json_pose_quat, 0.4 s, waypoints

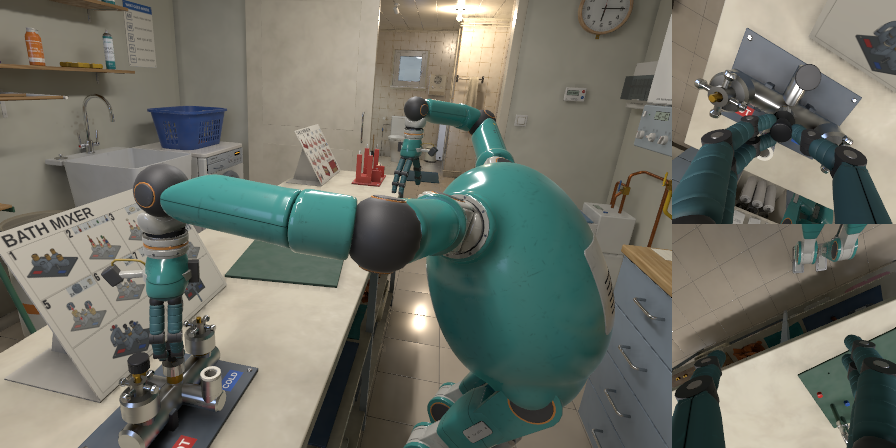R 345 -238 202, 0 -1 -100, 4 100 -1, 126, tips 0 -75 146, 12 74 147, -12 74 147. L 327 657 119, -2 5 -100, 71 -70 -5, 13, tips 0 15 145, 12 -16 146, -12 -15 146. Base. Camera -151 974 501, 50 -80 -33, -84 -54 5
{"right": {"position": [0.345, -0.238, 0.202], "rotation": [0.001, 0.018, 1.000, -0.006], "gripper": 0.126, "thumb": [0.000, -0.075, 0.146], "index": [0.012, 0.074, 0.147], "middle": [-0.012, 0.074, 0.147]}, "left": {"position": [0.327, 0.657, 0.119], "rotation": [0.026, -0.923, -0.385, 0.001], "gripper": 0.013, "thumb": [0.000, 0.015, 0.145], "index": [0.012, -0.016, 0.146], "middle": [-0.012, -0.015, 0.146]}, "base": [0.000, 0.000, 0.000]}

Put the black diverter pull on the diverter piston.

{"right": {"position": [0.345, -0.239, 0.201]}, "left": {"position": [0.327, 0.657, 0.123], "rotation": [0.026, -0.924, -0.381, 0.001], "gripper": 0.018, "thumb": [0.000, 0.018, 0.145], "index": [0.012, -0.019, 0.147], "middle": [-0.012, -0.018, 0.146]}}
